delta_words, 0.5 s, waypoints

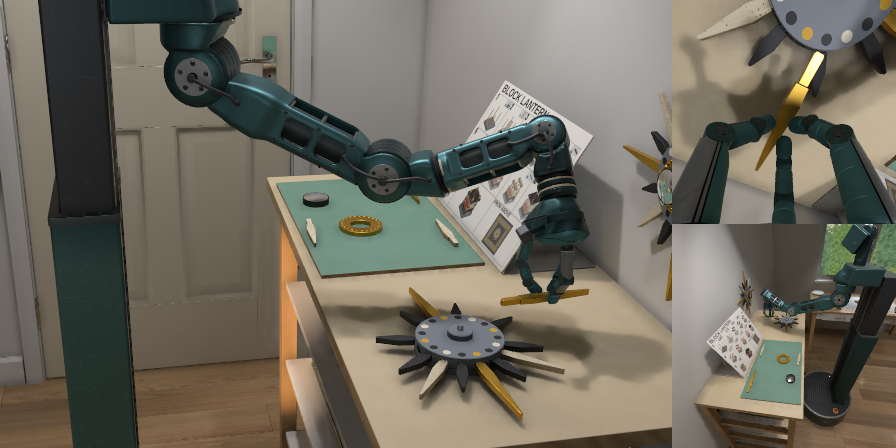R 357 659 1325, -3 100 0, -25 -1 97, 17, tips 0 -20 153, 13 7 153, -14 8 152. Base. Camera 742, 1 39 92, 100 -2 0

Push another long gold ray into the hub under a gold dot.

R right 5 up 1 near 12 cw 1 tipright 1 close 15t500504498i498497499m501498499 B500500500
